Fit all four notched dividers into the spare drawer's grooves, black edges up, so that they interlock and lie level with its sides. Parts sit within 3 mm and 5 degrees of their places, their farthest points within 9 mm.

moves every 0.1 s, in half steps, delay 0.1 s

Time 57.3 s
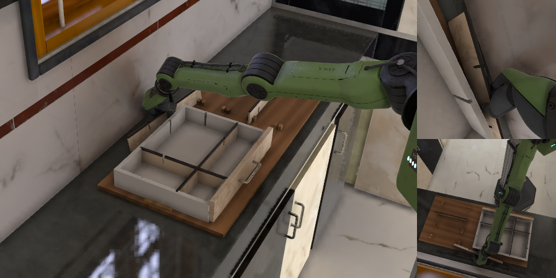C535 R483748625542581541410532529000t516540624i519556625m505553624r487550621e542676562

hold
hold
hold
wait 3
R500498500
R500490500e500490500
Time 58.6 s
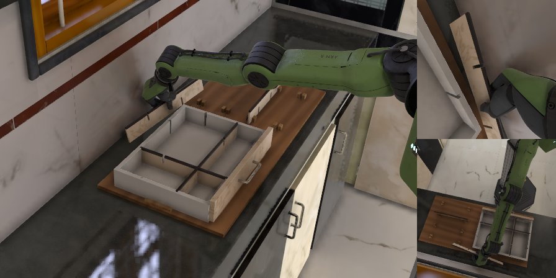C535 R483738625542581541410532530000t516540624i519556625m505553624r487549621e542669562

R501456498e500456500
R501456498e500458500
R501452498e500456500
R501452498e500456500
R502454500e500456500
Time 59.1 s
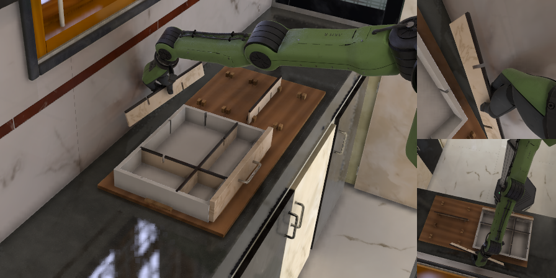C535 R483725625543581541410533530000t516540624i519556625m505553624r487549621e542656562

R502458500e500458500
R502466500e500460498
R501480498e500474498
hold
hold
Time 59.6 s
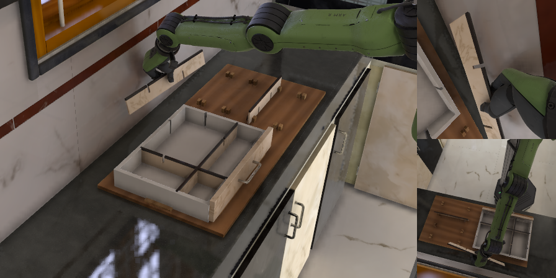C535 R483717625542581541410532529000t516540624i519556625m505553624r487549621e542645562

hold
hold
hold
R509506520505506505500
R521514542513510509500
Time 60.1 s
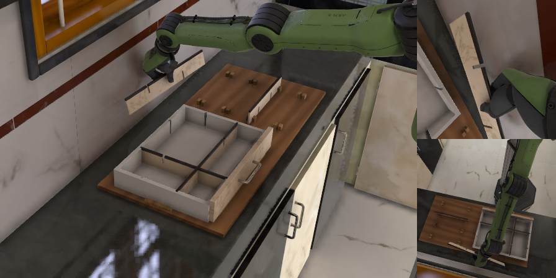C535 R483717626542581542410531530000t516540624i519556625m505553624r487549621e542645562

R533520566520514515500
R539518581524514521500
R544514584527510524500
R543506580527504526500
R538500571525494527500
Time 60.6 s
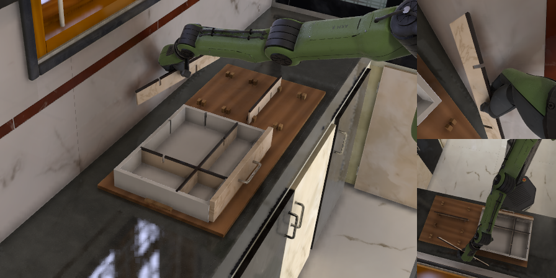C535 R493722646533578554411507544000t516540624i519556625m505553624r487549621e554657570

R535492559523486527500
R529490542520476522500
R525488525515470517500
R521492509509466512500
R516496496503462505500
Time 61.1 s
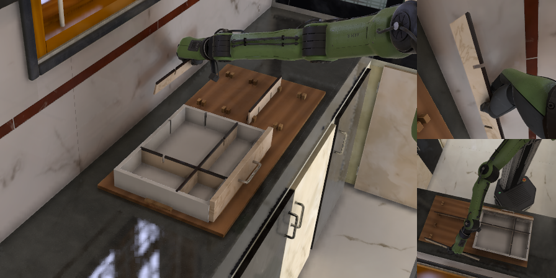C535 R500719659505571570405481525000t516540624i519556625m505553624r487549621e577662583

R513500484502462500500
R513502478499462496500
R515506471497464495500
R516508467496464491500
R518508465497464488500
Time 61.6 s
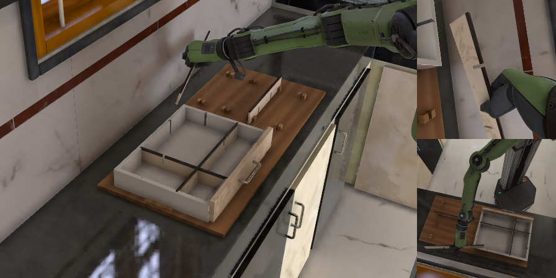C535 R502720654481571567402483490000t516540624i519556625m505553624r487549621e589655591

R520508466497464486500
R520508466497464486500
R522506466497464486500
R522504466496466484500
R524504465496466484500
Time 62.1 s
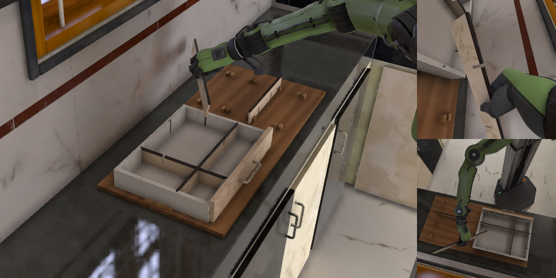C535 R507723644468576556410494457000t516540624i519556625m505553624r487549621e593646596

R525502467496466484500
R525500469498464484500
R525498469499464486500
R526496471499464486500
R526494473499464486500
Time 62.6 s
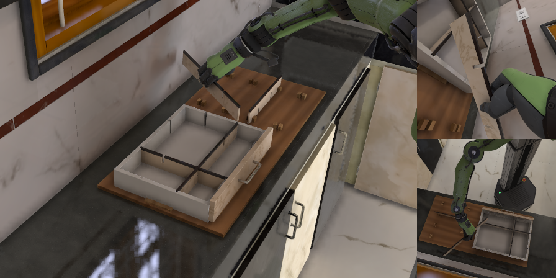C535 R514724635462582543429504430000t516540624i519556625m505553624r487549621e593638598

R525490475499464488500
R523486476500464490500
R523486476498464490500
R521482478498464492500
R520478481500462492500
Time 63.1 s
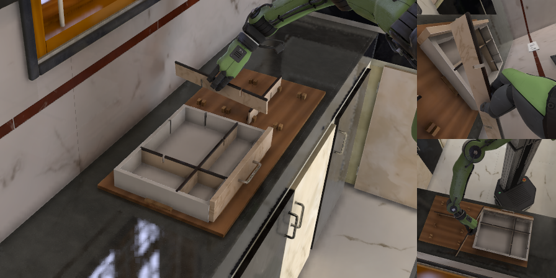C535 R520721628458586528458509410000t516540624i519556625m505553624r487549621e589632598

R518476481500462494500
R516474482499462496500
R516470483498462499500
R515466484498462499500
R513466484498462500500
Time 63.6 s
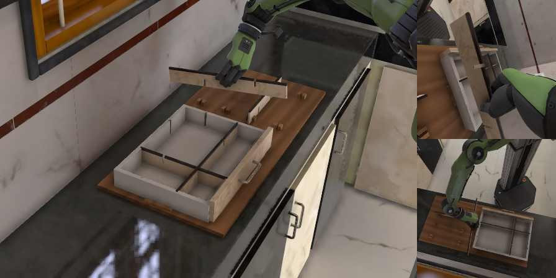C535 R525714623454588512494510401000t516540624i519556625m505553624r487549621e584628597

R509462485499462502500
R507460486497464503500
R504458484495464505500
R505456486496462507500
R503454487496464507500
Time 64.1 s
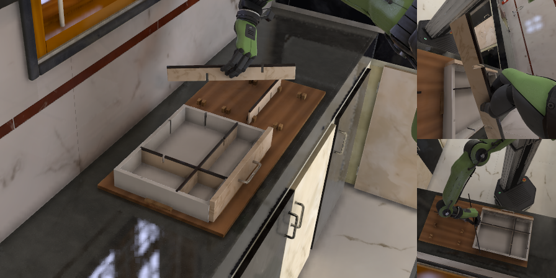C535 R527703618450586492529507405000t516540624i519556625m505553624r487549621e579624595

R501456487496468507500
R501462489496472507500
R500470492496480507500
R500478494497486505500
R501488496499492502500
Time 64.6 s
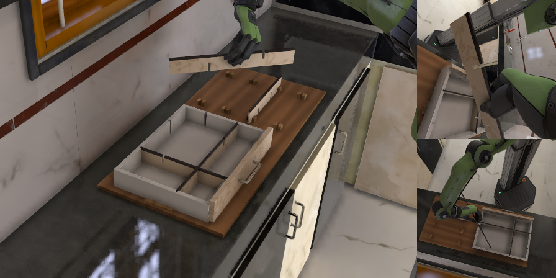C535 R527693615449582475552507415000t516540624i519556625m505553624r487549621e574622594

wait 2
R500500500
hold
R500508500e500508500
R500520500e500522500
R500532500e500534500
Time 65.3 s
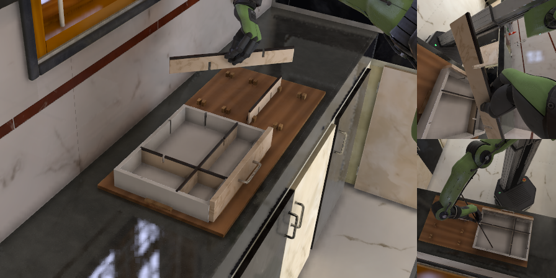C535 R527693615449582474554507416000t516540624i519556625m505553624r487549621e574622593

R500544500e500540500
R500554500e502544501
R500552500e502544500
R500546500e500544500
R499544502e500544500
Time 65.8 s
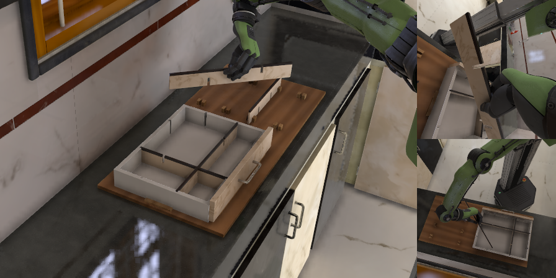C535 R527705614449582474554507416000t516540624i519556625m505553624r487549621e574634594

R499544502e500542500
R500542500e500544500
R500542500e500542500
R498544500e500544500
R498540500e500542500
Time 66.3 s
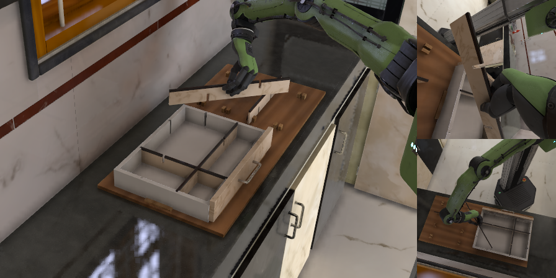C535 R527718614449582474554507416000t516540624i519556625m505553624r487549621e574646594

R500530500e498542499
R500516500e498524499
R500504500
hold
hold
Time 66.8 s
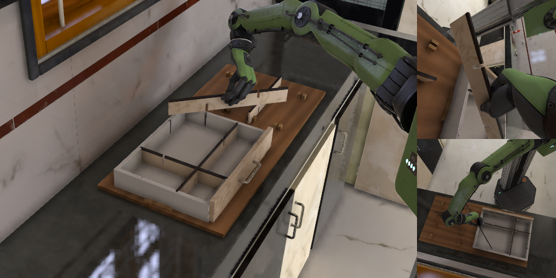C535 R527724615449582474554507416000t516540624i519556625m505553624r487549621e574654593

hold
hold
B500500503
B501500510
B502500522
R497500497 B503500534
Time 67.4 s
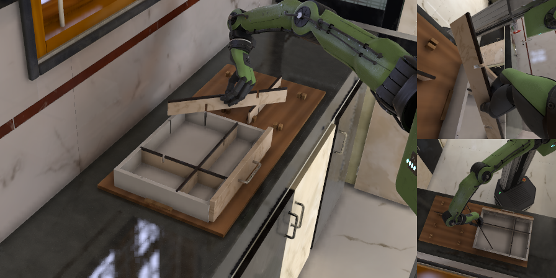C535 R525724613449582473555507417000t516540624i519556625m505553624r487549621e572654593

B504500545
R497498497 B505500554
B505500562
B506500568
R500500498 B507500573
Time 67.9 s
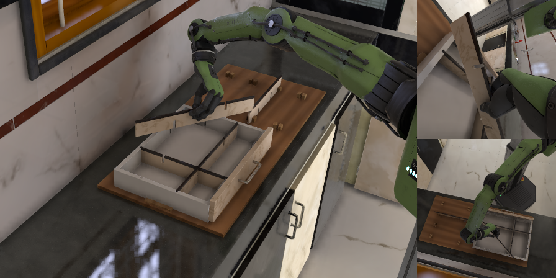C535 R501724590455582464569507428000t516540624i519556625m505553624r487549621e551654578

R499500496 B507500576
B507501577
B507501577
B506501574
B506501569
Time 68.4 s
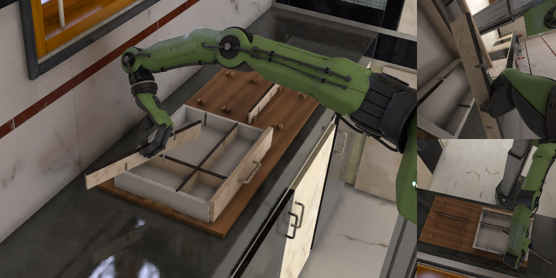C535 R471724545467582453587507451000t516540624i519556625m505553624r487549621e523654548

B506500563
R500498502 B505500556
B504500548
B503500538
R503500503 B502500526
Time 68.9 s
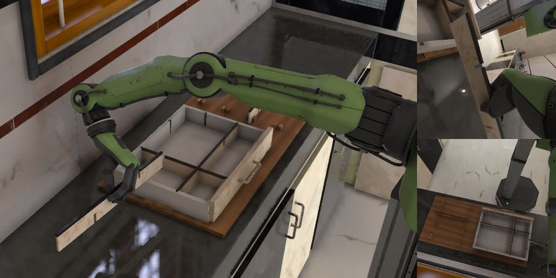C535 R458724504478582447596507472000t516540624i519556625m505553624r487549621e507654519

B501500515
R501500506 B499500506
B492500506
R500498502 B480500514
B467500524
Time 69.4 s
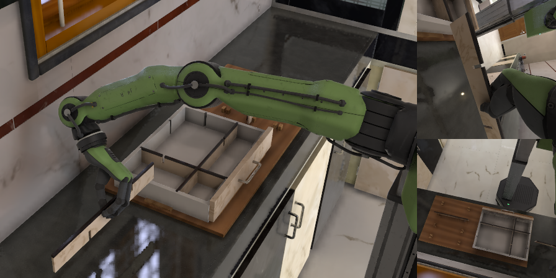C535 R457725494482582446597507477000t516540624i519556625m505553624r487549621e505654512

R504496501 B457499532
B449498539
B442498543
B438498544
B437497547
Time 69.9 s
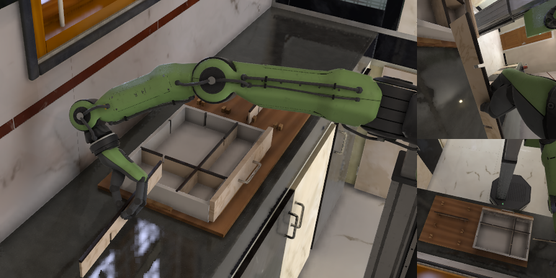C535 R467724494489582444599507490000t516540624i519556625m505553624r487549621e513654518

B437497548
B440498543
B445498539
B452498536
B461499529
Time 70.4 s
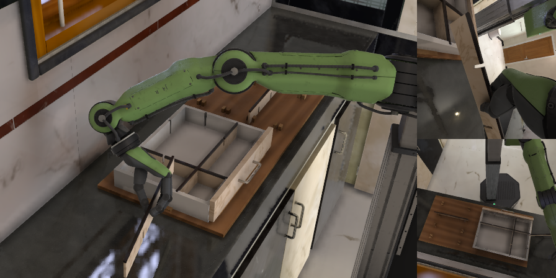C535 R481724497499582442600507507000t516540624i519556625m505553624r487549621e522654528

R499500496 B471499520
B483499512
R498500499 B493500502
R500500498 B493500487
B484500471
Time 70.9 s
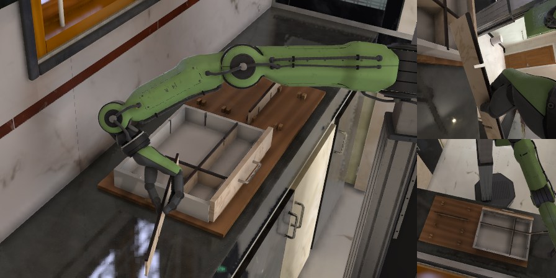C535 R486724499502582442599507514000t516540624i519556625m505553624r487549621e525654532

R500498508 B473501454
B466501441
R503498512 B462502435
B462502435
B465502440
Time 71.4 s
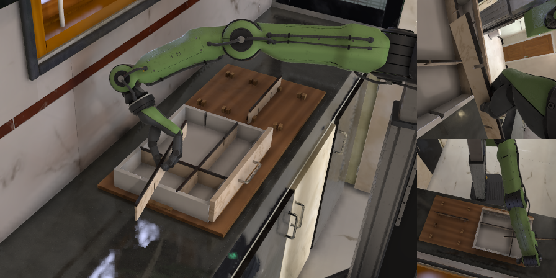C535 R484724543492582443600507497000t516540624i519556625m505553624r487549621e528654569

B471501451
B480501465
B490500482
R498500490
R497500488
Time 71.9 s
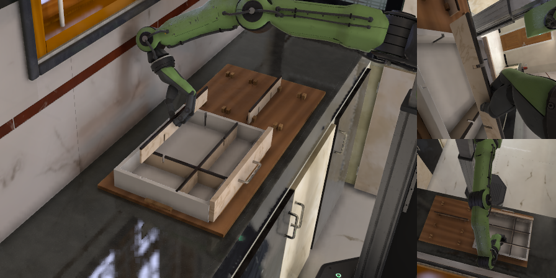C535 R490724585483581444598507480000t516540624i519556625m505553624r487549621e538654603

hold
hold
hold
hold
hold
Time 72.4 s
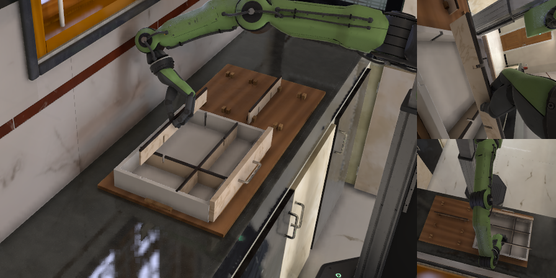C535 R490724583483582445598507481000t516540624i519556625m505553624r487549621e537654602

R500502500
R500512500e500512500
R502526500e500528500
R500532500e500536500
R498528500e500530500
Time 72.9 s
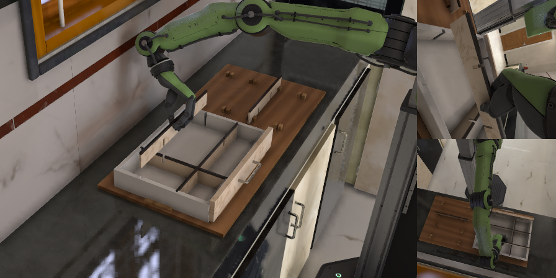C535 R490727583483582445598507481000t516540624i519556625m505553624r487549621e537657602

R500514500e500518500
hold
hold
hold
hold
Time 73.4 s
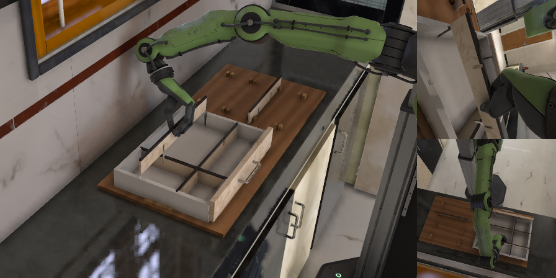C535 R490731583483582445598507481000t516540624i519556625m505553624r487549621e537661602

R504506499
R506508499
R506506500
hold
R502500500500500498500
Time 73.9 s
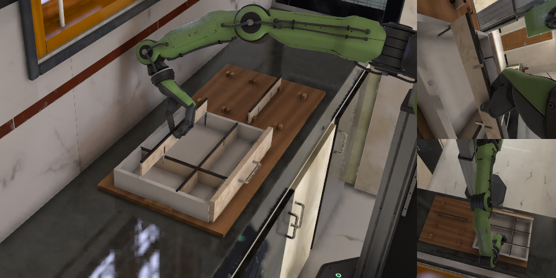C535 R491733583484582445598507481000t516540624i519556625m505553624r487549621e538661602

R500500500
hold
hold
hold
R500502500
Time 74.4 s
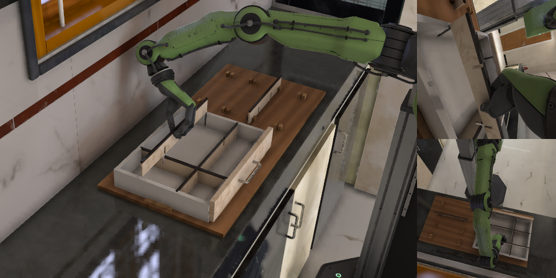C535 R491733583484582445598506481000t516540624i519556625m505553624r487549621e538662602

R500510500e500508500
R500518500e500518500
R500514500
hold
hold
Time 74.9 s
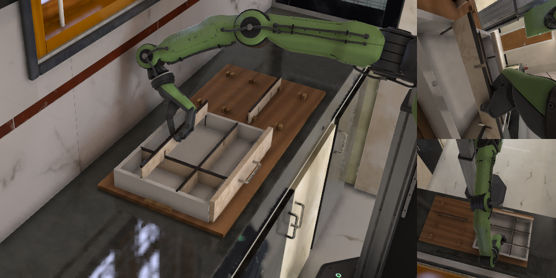C535 R491736583484582445598506481000t516540624i519556625m505553624r487549621e538665602

R500500500500500500500
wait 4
R500502500
hold
R500504500
R500506500
R500506500
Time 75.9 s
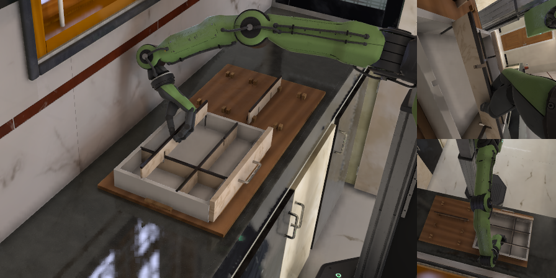C535 R491736583484582445598506481000t516540624i519556625m505553624r487549621e538665602

R500506500
R502506501
R500508500
R500508500
R502508501
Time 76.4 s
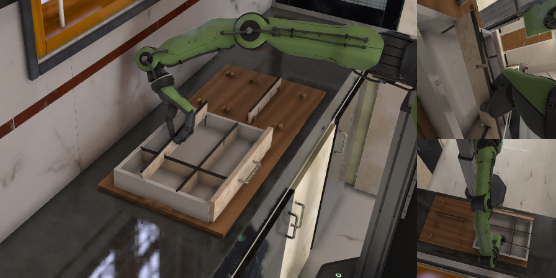C535 R491738583484582445598506481000t516541624i519556625m505553625r487550621e538667602

R500510500
R500510500
R500510500
R500512500
R500514500e500510502
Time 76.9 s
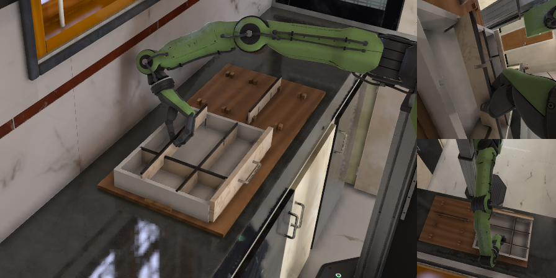C535 R491740583484582445598506481000t516540624i519556625m505553625r487549621e538670602

R500512502e500510502
R500512502e500510500
R502512500e500510500
R502512500e500510500
R500510502e500510500
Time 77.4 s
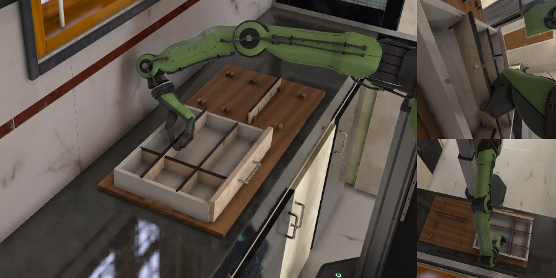C535 R491743583484582445598506481000t516540624i519556625m505553625r487549621e538672602

R500510500e500510500
R500510500e500510500
R500510500e500508500
R500510500e500508502
R500510500
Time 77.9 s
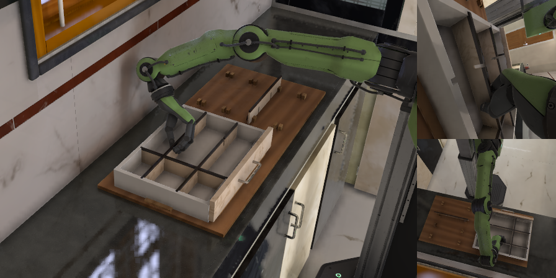C535 R491745583484582445598506481000t516540624i519556625m505553625r487549621e538675602

R500512500
R500514500
R498502500
hold
hold
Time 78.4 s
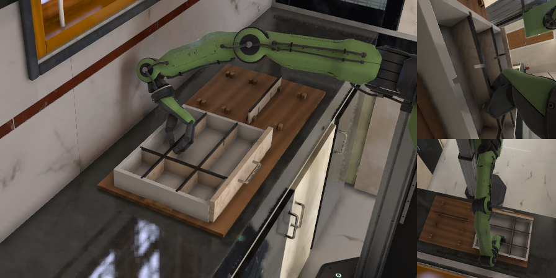C535 R491746583484582445598506481000t516541623i519556625m505553624r487549621e537676602

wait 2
Rt505530484i501480491m500492496
Rt502514494i500491496m500496498r500499500
Rt500499500i499500500m500501500r500501500
Rt499498500i498502500m500502500r500502500
Rt500497500i500503500m500503500r500503500
Rt500497500i500503500m500504500r500504500
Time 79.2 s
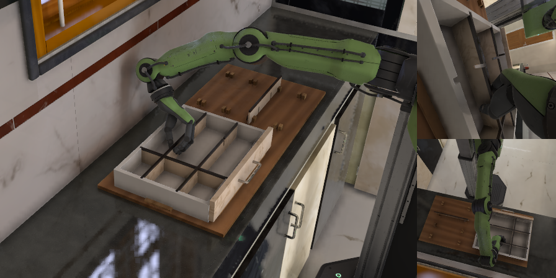C535 R490746583484582445598506481003t516538624i518559625m504555625r487551621e537676602

Rt500491500i501509500m500510500r500511500
Ri502508500r500512501
Ri502503500m500506501r500510501
Rt499497501
hold
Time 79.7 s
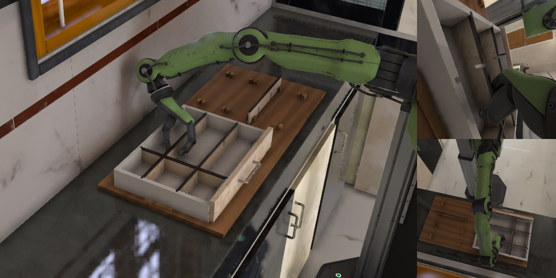C535 R490746583484582445598506481021t516529624i520566625m504565625r487565622e537676602

hold
Ri501500500
R502494500e500490500
R500482500e500478500
R502466500e500468500
R502454500e500458500
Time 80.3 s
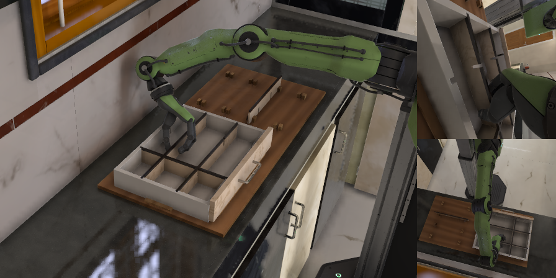C535 R490743583484582445598506481022t515528625i521565625m504565626r487566622e538674602

R501444498e500454498
R502448500e500456498
R502454500e500456500
R502456500e500458500
R502454500e500458500
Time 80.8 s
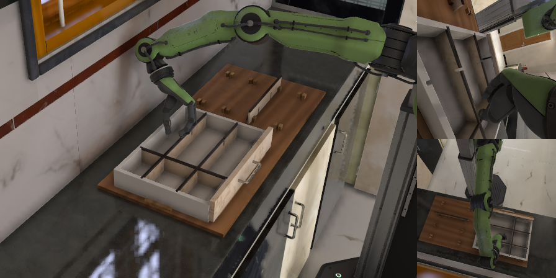C535 R490730583485582445598505481022t515528625i521565625m504565626r487566622e537662602

R502456500e500458500
R502466500e500458502
R502482500e500472502
hold
hold
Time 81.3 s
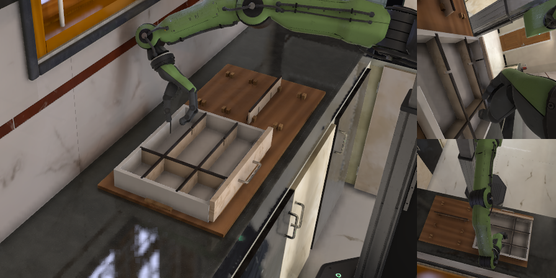C535 R491721583484582445598506481022t515528625i521565625m504565626r487566622e538651602

hold
hold
hold
B498500500
B492500498
B483500496
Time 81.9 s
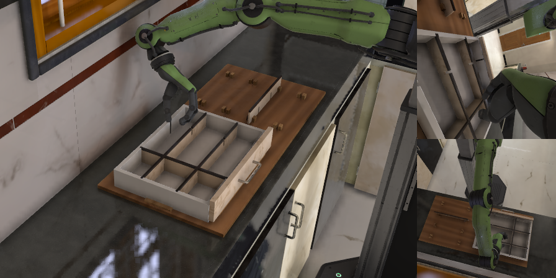C535 R490721583484582445598506481022t515528625i521565625m504565626r487566622e538651602

B473500494
B464500491
B457501489
B450501488
B444501490
